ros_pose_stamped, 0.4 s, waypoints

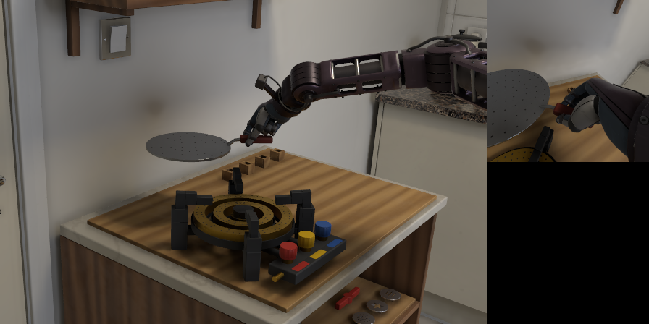R 347 -706 186, 49 -6 -87, -16 -99 -2, 12, tips 14 25 104, 19 50 106, 4 49 105, -8 36 47, -18 35 43. Base. Camera 694 559 613, -24 -91 -34, -97 24 5
pose: {position: {x: 0.3473, y: -0.7062, z: 0.1862}, orientation: {x: 0.964, y: -0.081, z: 0.253, w: 0.012}}
gripper: {position: 0.0123}
thumb: {thumb_x: 0.0137, thumb_y: 0.0249, thumb_z: 0.1042}
index: {index_x: 0.0194, index_y: 0.0504, index_z: 0.1057}
middle: {middle_x: 0.0043, middle_y: 0.0491, middle_z: 0.1053}
ring: {ring_x: -0.0085, ring_y: 0.0364, ring_z: 0.0467}
little: {little_x: -0.0185, little_y: 0.0353, little_z: 0.0426}
base: {forward: 0.0000, left: 0.0000, turn_left: 0.000}

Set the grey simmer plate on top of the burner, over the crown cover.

pose: {position: {x: 0.3470, y: -0.7072, z: 0.1870}, orientation: {x: 0.962, y: -0.082, z: 0.260, w: 0.011}}
gripper: {position: 0.0000}
thumb: {thumb_x: 0.0198, thumb_y: 0.0676, thumb_z: 0.0764}
index: {index_x: 0.0147, index_y: 0.0251, index_z: 0.0926}
middle: {middle_x: 0.0040, middle_y: 0.0300, middle_z: 0.0932}
ring: {ring_x: -0.0084, ring_y: 0.0360, ring_z: 0.0470}
little: {little_x: -0.0183, little_y: 0.0355, little_z: 0.0431}
base: {forward: 0.0601, left: 0.0422, turn_left: -0.087}
